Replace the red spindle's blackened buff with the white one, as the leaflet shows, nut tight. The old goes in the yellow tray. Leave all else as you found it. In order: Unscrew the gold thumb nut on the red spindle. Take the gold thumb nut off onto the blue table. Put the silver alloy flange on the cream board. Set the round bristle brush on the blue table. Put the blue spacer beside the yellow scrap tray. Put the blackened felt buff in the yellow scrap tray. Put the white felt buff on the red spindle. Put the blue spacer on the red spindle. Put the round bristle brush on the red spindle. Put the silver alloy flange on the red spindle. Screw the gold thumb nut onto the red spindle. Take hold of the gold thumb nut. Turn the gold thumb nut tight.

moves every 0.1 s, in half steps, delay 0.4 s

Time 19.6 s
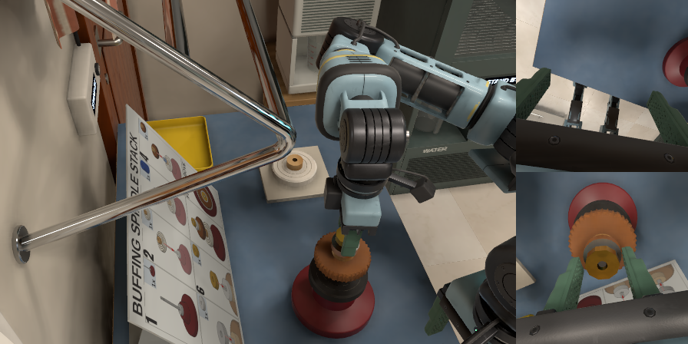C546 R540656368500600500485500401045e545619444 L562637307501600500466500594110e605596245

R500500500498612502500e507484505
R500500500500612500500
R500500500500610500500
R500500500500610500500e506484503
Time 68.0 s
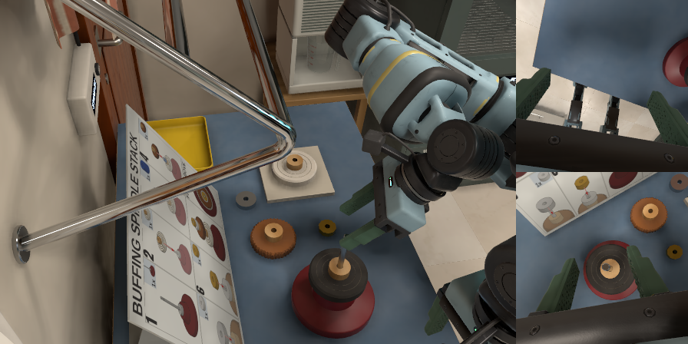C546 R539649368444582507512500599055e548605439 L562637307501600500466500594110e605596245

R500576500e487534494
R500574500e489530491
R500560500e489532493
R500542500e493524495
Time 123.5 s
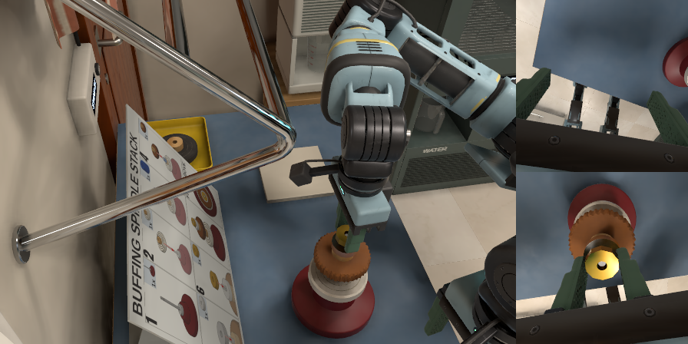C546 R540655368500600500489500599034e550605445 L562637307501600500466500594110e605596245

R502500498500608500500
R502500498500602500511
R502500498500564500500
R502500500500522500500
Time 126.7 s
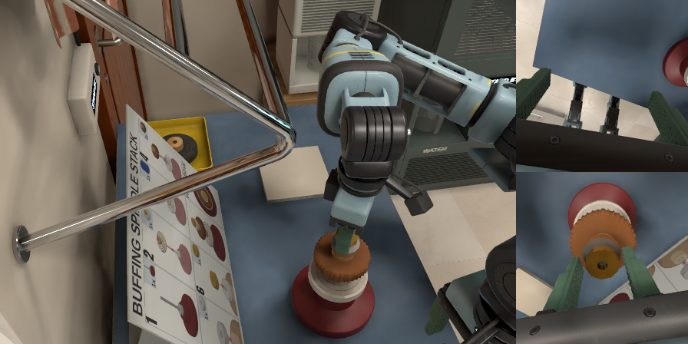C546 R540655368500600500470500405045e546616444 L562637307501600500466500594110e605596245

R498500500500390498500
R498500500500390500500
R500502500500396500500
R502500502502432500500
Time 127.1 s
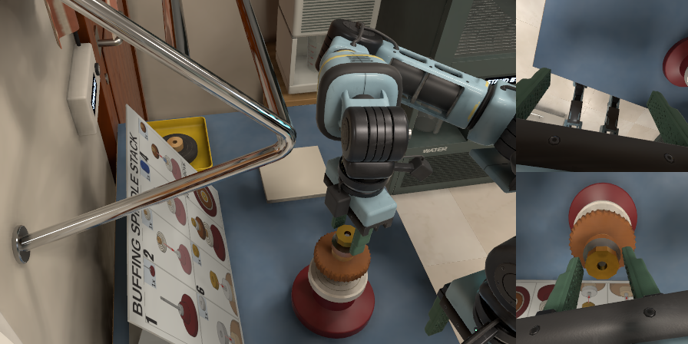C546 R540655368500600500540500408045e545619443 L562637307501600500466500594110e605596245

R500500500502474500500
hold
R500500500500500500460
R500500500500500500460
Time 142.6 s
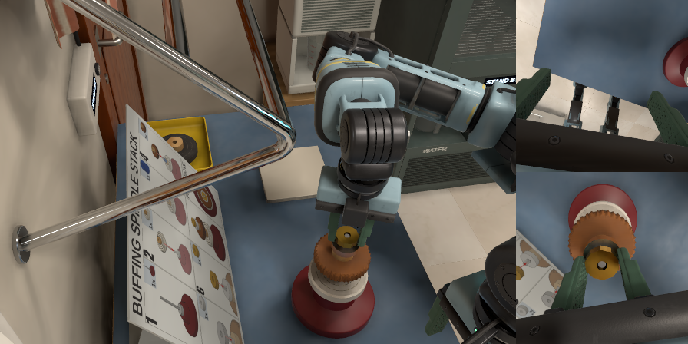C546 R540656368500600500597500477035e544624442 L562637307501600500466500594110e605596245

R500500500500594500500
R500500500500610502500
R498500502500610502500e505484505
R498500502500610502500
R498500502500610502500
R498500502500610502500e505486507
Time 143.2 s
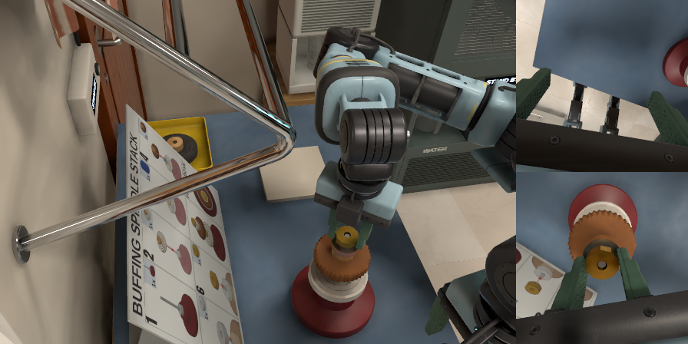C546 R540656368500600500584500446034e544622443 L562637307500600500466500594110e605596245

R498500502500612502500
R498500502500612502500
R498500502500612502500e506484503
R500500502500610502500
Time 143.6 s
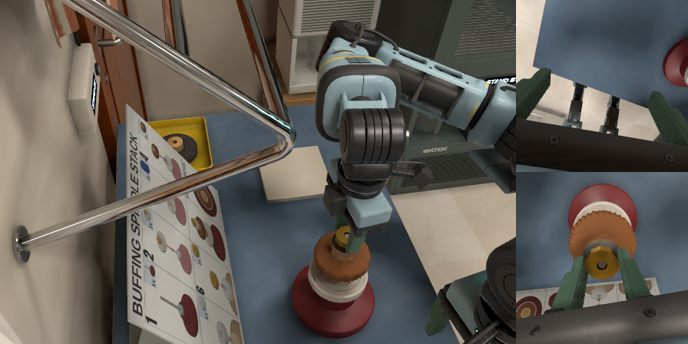C546 R540656368501600500527500404034e545620444 L562637306500600500466500594110e605596245

R500500502500610502500
R500500502500612502500e506484503
R500500502500612502500
R500500502500610502500e506484503
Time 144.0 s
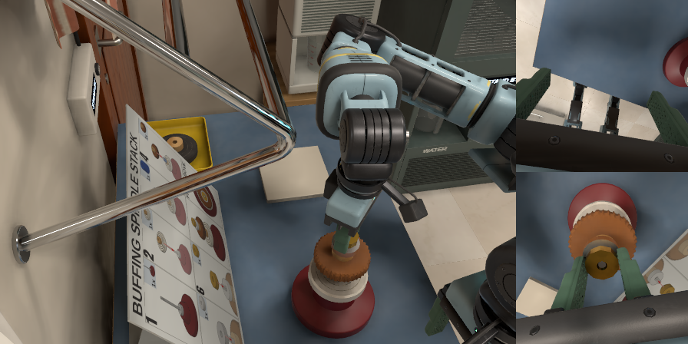C546 R540656368500600500438500421034e546617444 L562638306501600500466500594110e605597245

R500500502500610500500
R500500502500610500500e508482503
R500500502500610502500
R500500502502612502500
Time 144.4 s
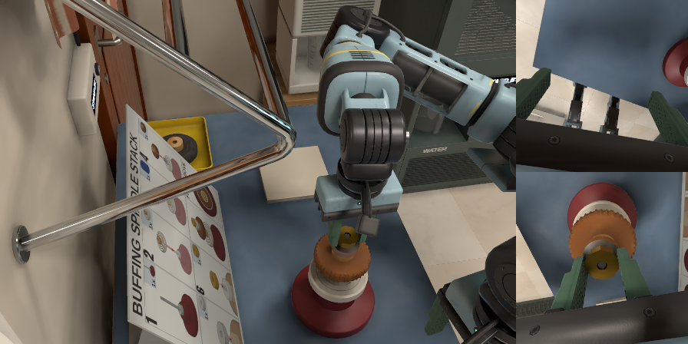C546 R540656368500600500400500493034e547614445 L562637306501600500466500594110e605596245

R500500502502612500500e506480499
R500500500500610500500
R500500500500610500500
R500500500500610500500e506482497
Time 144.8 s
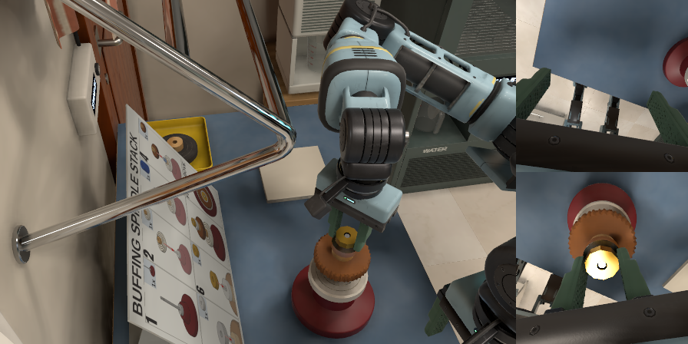C546 R540656368500600500421501561034e548611445 L562638306501600500466500594110e605597245

R500500500500612500500
R500500500500612500500
R500500500500610500500e508480499
R500500500500610500500
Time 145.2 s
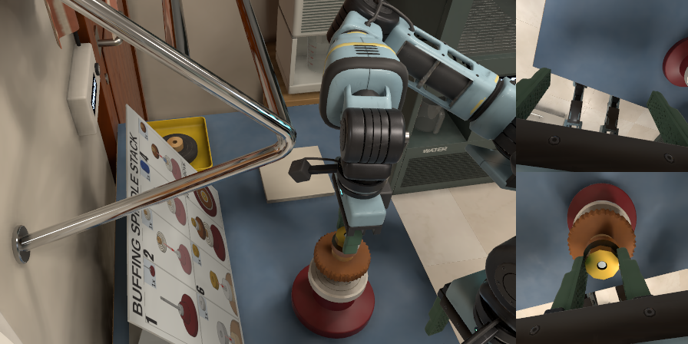C546 R540656368500600500502500600034e549607445 L562637307501600500466500594110e605596245

R500500500502604500511
R500500500502564500500
R500500500500522500500
hold
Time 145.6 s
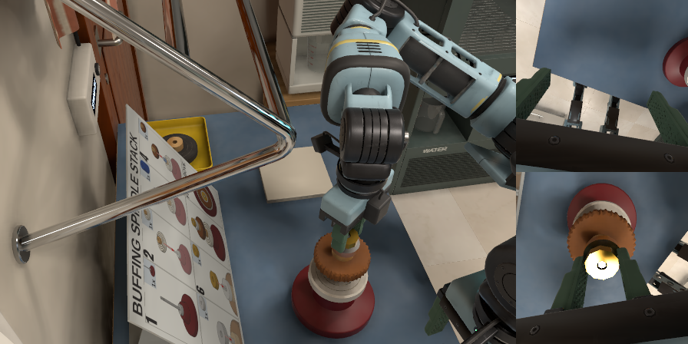C546 R540656368500600500575500566034e551603445 L562637307501600500466500594110e605596245

R500500500500500500500
hold
hold
R500500500500456500500e500502502
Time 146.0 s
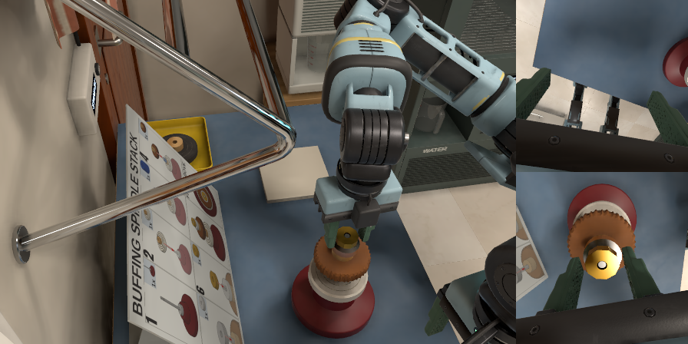C546 R540657368500600500598500522045e552601445 L562638306501600500466500594110e605596245

R500500500500410500500
R500500502500394500500
R500500502500394500500
R500502500500392500500e494516501
R500502500500392500500
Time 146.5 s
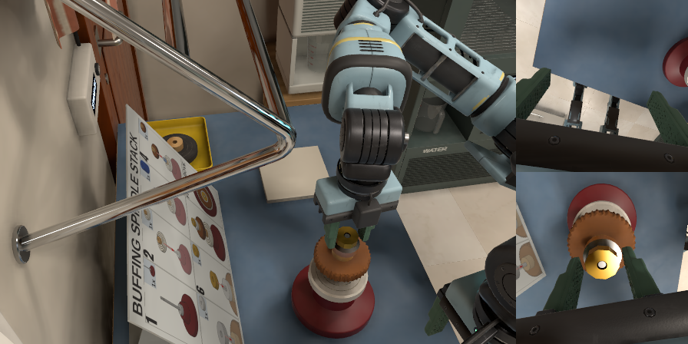C546 R540656368500600500594500534045e552601445 L562637306501600500466500594110e605596245

R500500500500392500500
R500500500500394500500e496510500
R500500500500394500500
R500500500500392500500
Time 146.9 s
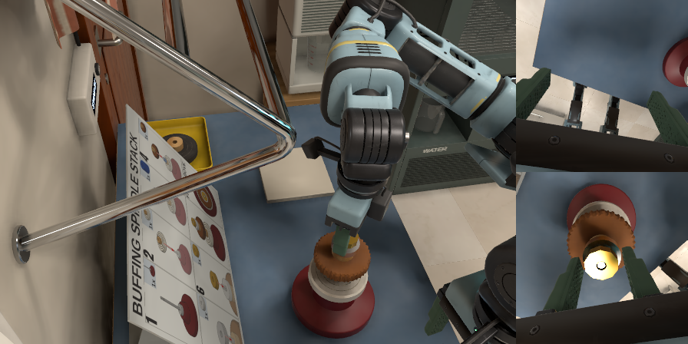C546 R540657368500600500541500591045e550606445 L562637307501600500466500594110e605596245

R500500500502392498500
R500500500502394498500e494512497
R500500500500394500500
R500500500498392500500
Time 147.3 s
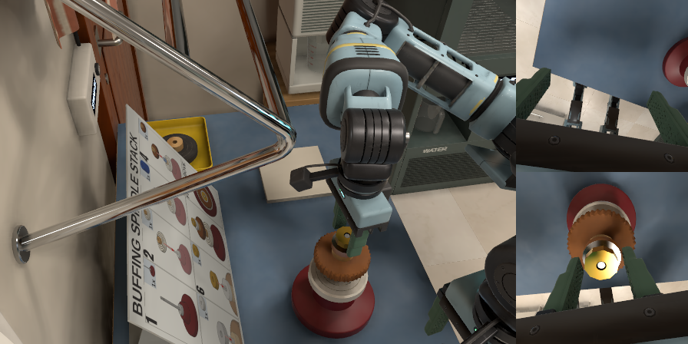C546 R540657368500600500462500593045e549609445 L562637307501600500466500594110e605596245

R500500500500392500500e496512500
R500500500502394500500
R500500500500394498500
R500500500500392498500e496512500
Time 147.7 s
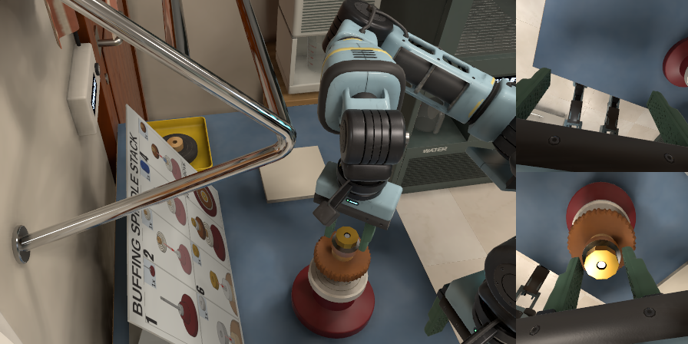C546 R540657368500600501411500546045e548612445 L562638306501600500466500594110e605597245

R498500500500392500500
R500500500500392500500
R500502500500394498500
R500500500502394500500e496510498
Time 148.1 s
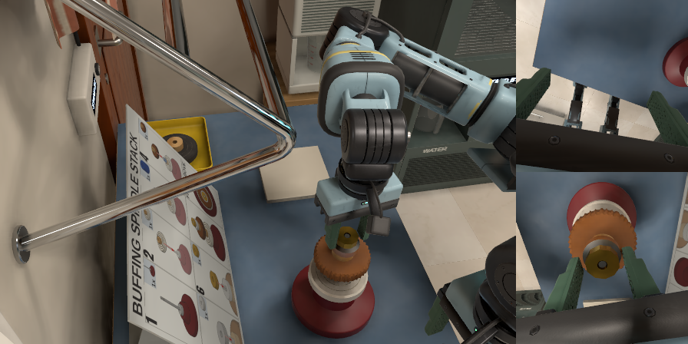C546 R540657368500600500409500459045e546615445 L562637306501600500466500594110e605596245

R500500500502392500500
R500500500500400500500
R500500500500438498500
R500500500500478500500
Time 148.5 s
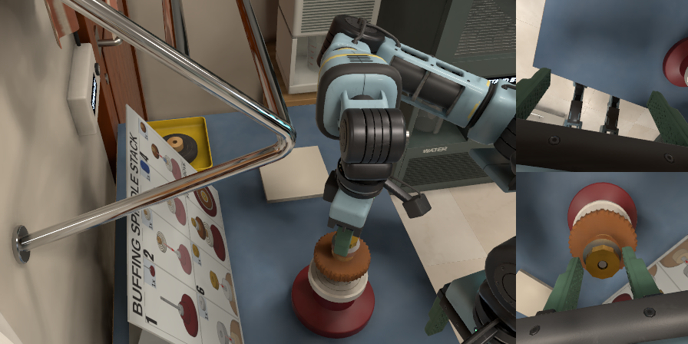C546 R540657368500600500467500406045e545619444 L562638306501600500466500594110e605596245

R500500500
R500500500500500500460
R500500500500500500460
R500500500500500500463
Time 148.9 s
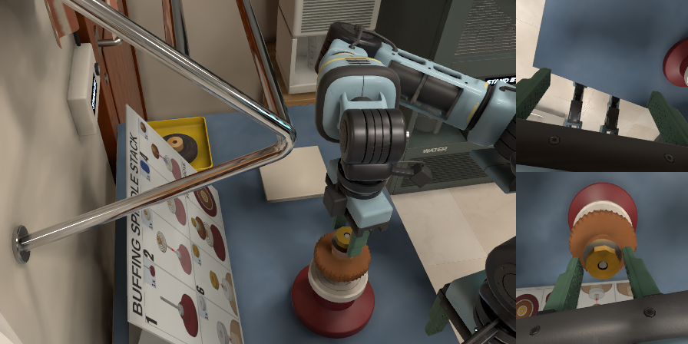C546 R540657368500600500530500405045e545621444 L562637306501600500466500594110e605596245

Re502492500
hold
hold
hold
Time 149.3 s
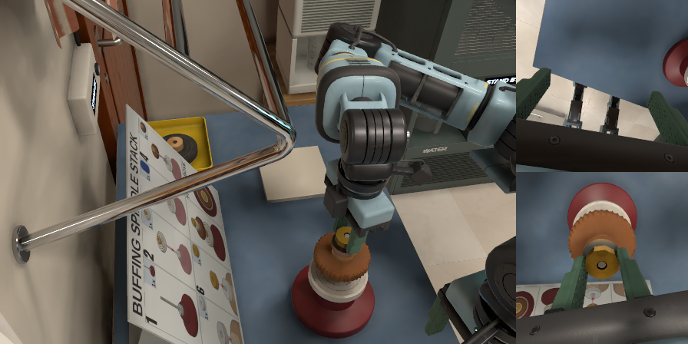C546 R540657368500600500534500406034e545621444 L562637306501600500466500594110e605596245

hold
R500500502500546500500
R500500502500592500500
R500500502500610500500e506482503
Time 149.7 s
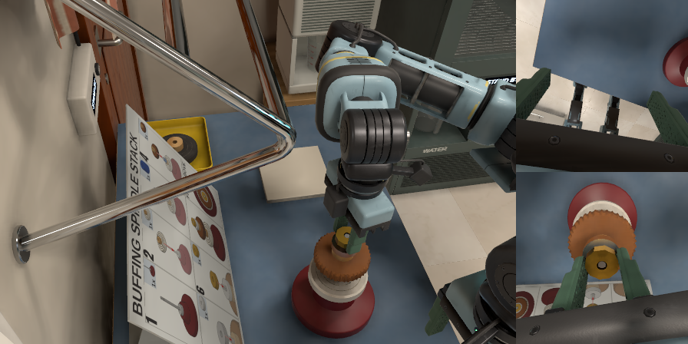C546 R540657368500600500534500406034e545620444 L562637306501600500466500594110e605596245

R500500502500612500500
R500500502500612500500
R500500502500610500500
R500500502500610502500e506484503
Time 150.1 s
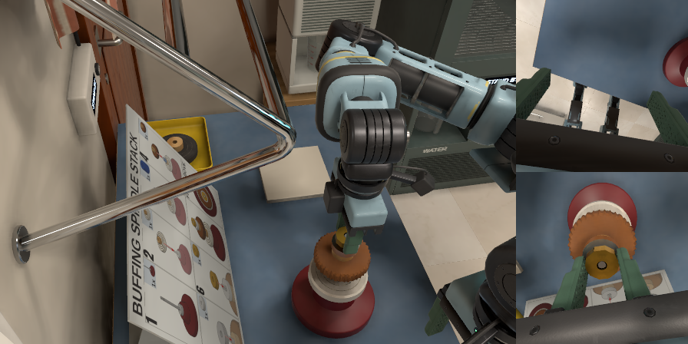C546 R540657368500600500502500400034e545620444 L562637306501600500466500594110e605596245

R500500502500612502500
R500500502500612502500e506482501
R500500502500610502500
R500500502500610502500
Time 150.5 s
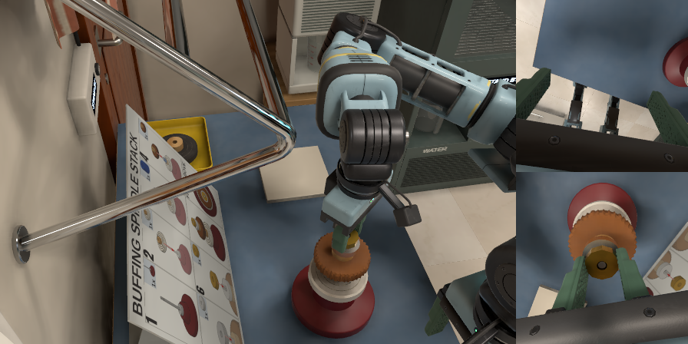C546 R540657368500600500428500431033e546617444 L562637306501600500466500594110e605596245

R500500502500612502500e506484501
R500500502500612502500
R500500502500610502500e508480501
R500500502502610502500
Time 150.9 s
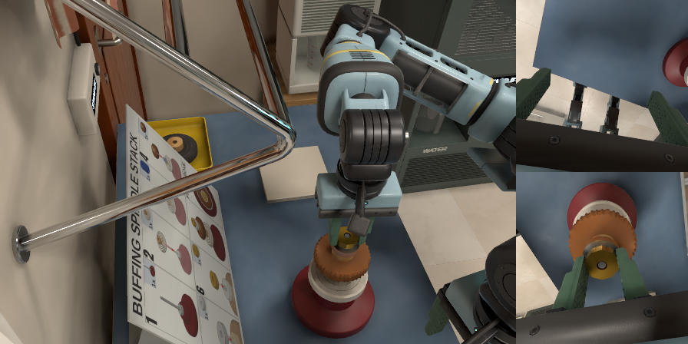C546 R540657368501600500400501506033e547614445 L562637306501600500466500594110e605596245

R500500502502612502500
R500500502502612502500e506482499
R500500502502612502500
R500500502502612500500e508478499
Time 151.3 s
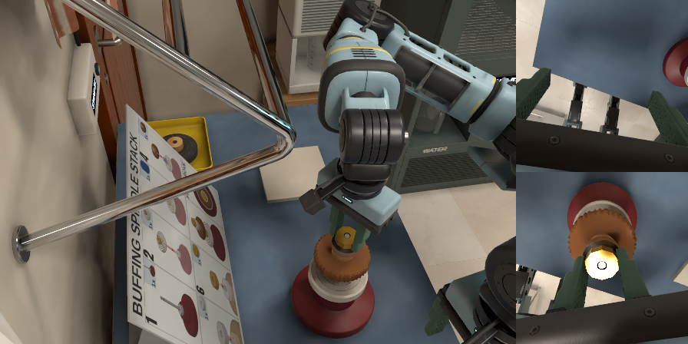C546 R540657368501600500436501577033e548610445 L562638306501600500466500594110e605596245

R500500502500608500500
R500500502500570500500
R500500502502528500500
hold
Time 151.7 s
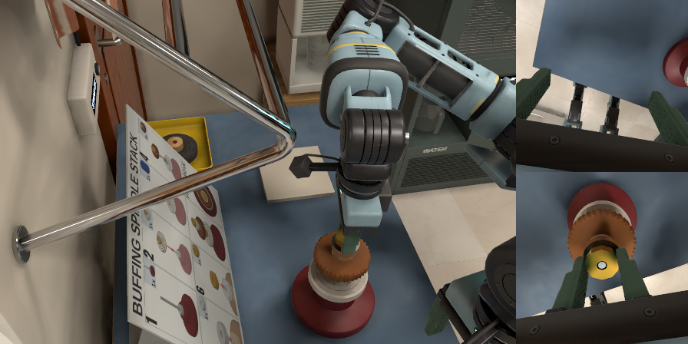C546 R540657368500600500512500599033e550607446 L562637306501600500466500594110e605596245

hold
R500500502500542500500
R500500500500576500500
R502500500500556500500e506486499
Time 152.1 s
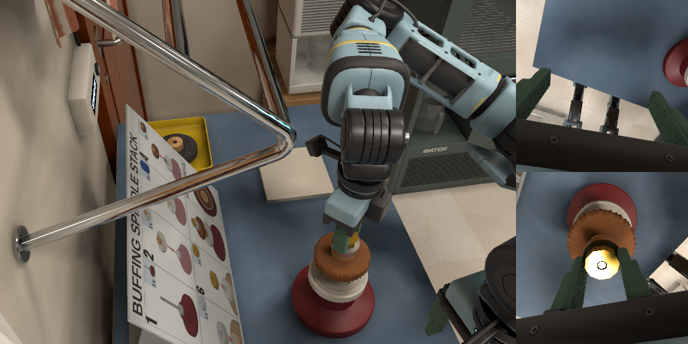C546 R540657368500600500558500581035e551605446 L562637306501600500466500594110e605596245

R500500500500520500500
hold
hold
R500500500500544500500
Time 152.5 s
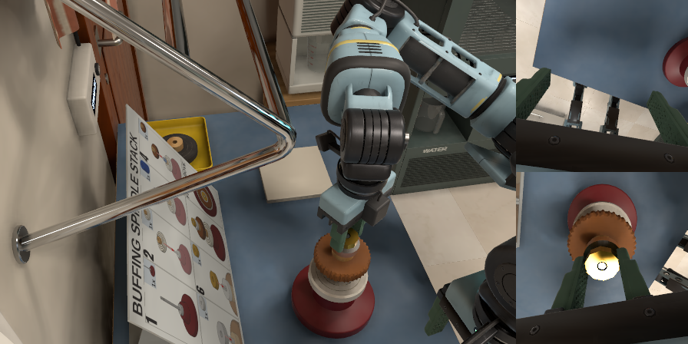C546 R540657368500600500579500561033e551604445 L562637307501600500466500594110e605596245

R500500500500578500500
R500500500500560500500
hold
R500500500500508500500
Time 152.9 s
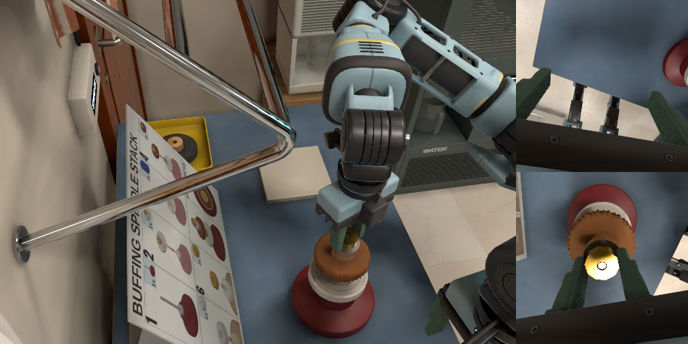C546 R540657368500600500583500555033e551603445 L562637306501600500466500594110e605597245

hold
hold
R500500500500500500525
hold
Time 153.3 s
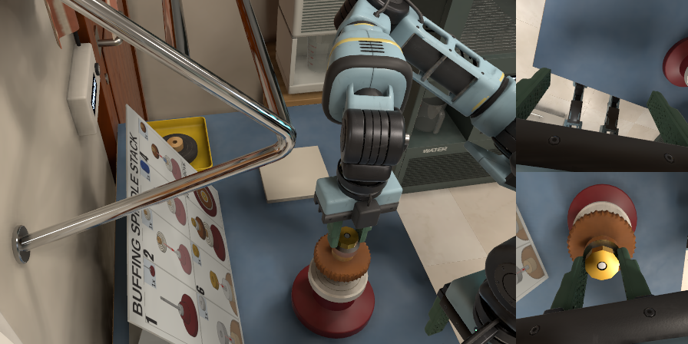C546 R540657368500600500598500522035e552602445 L562637307501600500466500594110e605597245

hold
hold
R500496500
R500474500
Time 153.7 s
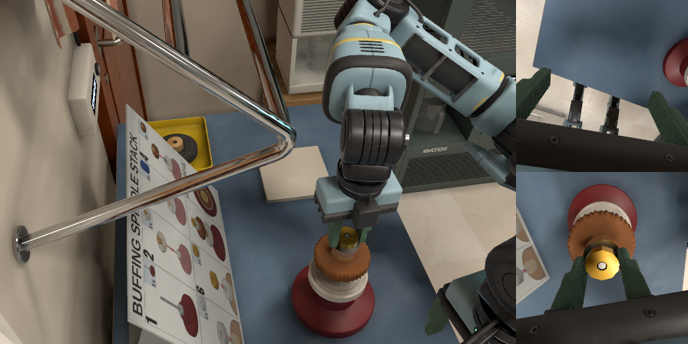C546 R540657368500600500598500521039e552601445 L562637307501600500466500594110e605597245

R503452506500498500500
R512450532500490500500e515502530
R519462563500482500500e524520557
R523476581500476500500
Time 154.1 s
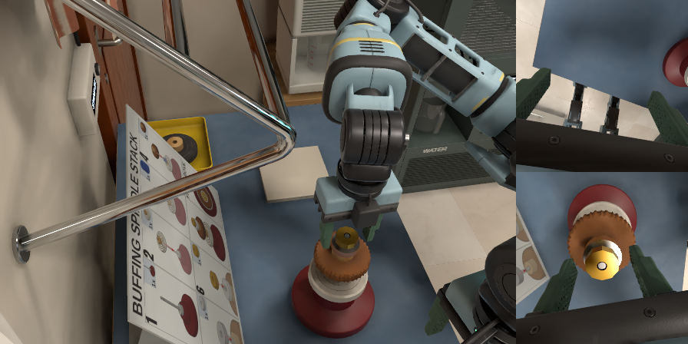C546 R540657368500600500598500520060e552601445 L562637307501600500466500594110e605597245

R524482583500474500500
R526484584500474498500e535544566
R527484582500474498500
R522488569502478498500
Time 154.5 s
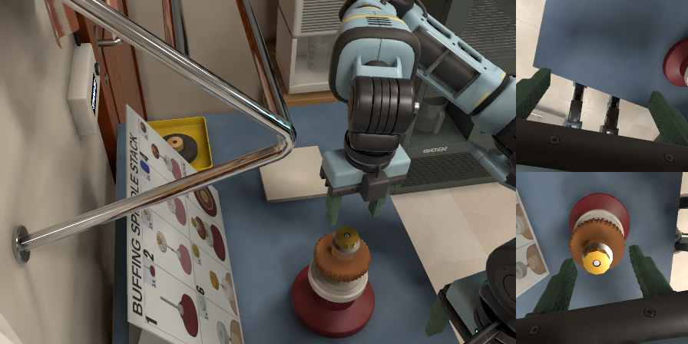C546 R542647375500600500596500527060e555602451 L562637306501600500466500594110e605596245

R516492552502484500500
R509496527500490500500
R503498508
hold
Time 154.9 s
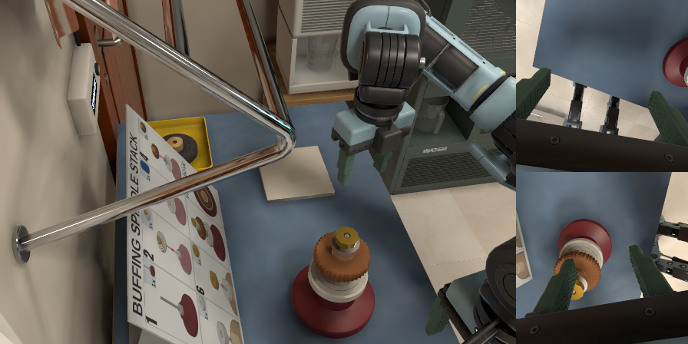C546 R548643393500600499589500546060e564610467 L562637306501600500466500594110e605596245

hold
hold
hold
hold
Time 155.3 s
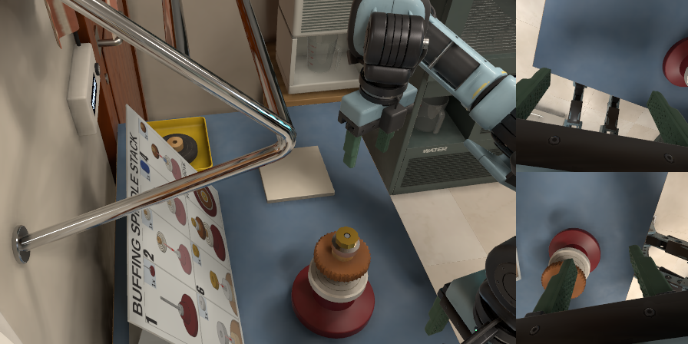C546 R550642400500600499585500553060e568614472 L562637307501600500466500594110e605596245

hold
hold
hold
hold
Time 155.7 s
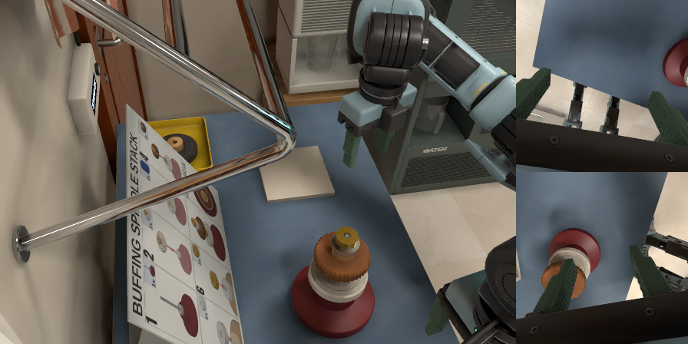C546 R550642400500600500585500553060e568613472 L562637307501600500466500594110e605596245

hold
hold
hold
hold
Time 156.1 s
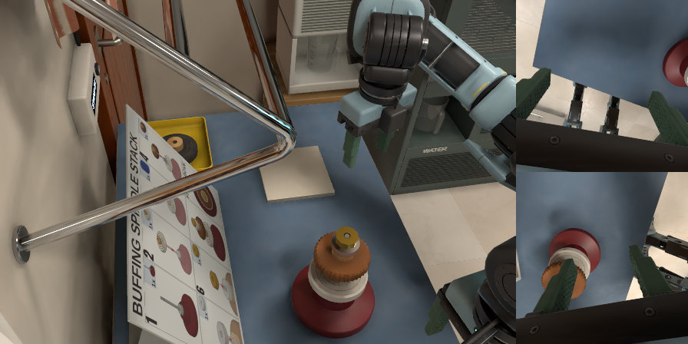C546 R550642400500600500585500553060e568613472 L562637307501600500466500594110e605596245

done
